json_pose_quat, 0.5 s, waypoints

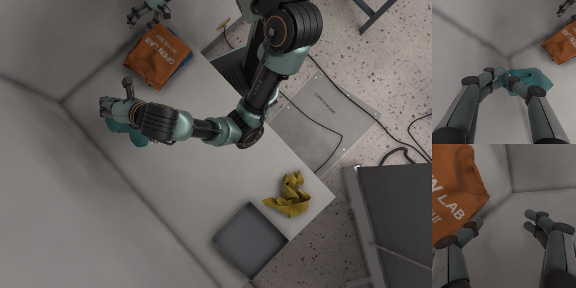R 409 -168 194, 85 19 -49, 50 1 87, 70, tips 0 -45 145, 12 43 146, -12 43 146. L 551 192 527, 48 -59 -65, -81 0 -59, 0, tips 0 4 145, 12 -7 148, -12 -7 145. Base. Camera 378 482 1322, -5 -9 -99, -91 41 0
{"right": {"position": [0.409, -0.168, 0.194], "rotation": [0.293, 0.574, 0.645, 0.410], "gripper": 0.070, "thumb": [0.000, -0.045, 0.145], "index": [0.012, 0.043, 0.146], "middle": [-0.012, 0.043, 0.146]}, "left": {"position": [0.551, 0.192, 0.527], "rotation": [0.001, -0.574, 0.706, -0.415], "gripper": 0.000, "thumb": [0.000, 0.004, 0.145], "index": [0.012, -0.007, 0.148], "middle": [-0.012, -0.007, 0.145]}, "base": [0.000, 0.000, 0.000]}

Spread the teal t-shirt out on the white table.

{"right": {"rotation": [0.294, 0.574, 0.646, 0.409], "gripper": 0.071}, "left": {"position": [0.550, 0.190, 0.527], "rotation": [0.001, -0.574, 0.706, -0.416], "thumb": [0.000, -0.024, 0.126], "index": [0.012, 0.020, 0.133], "middle": [-0.012, 0.012, 0.135]}}
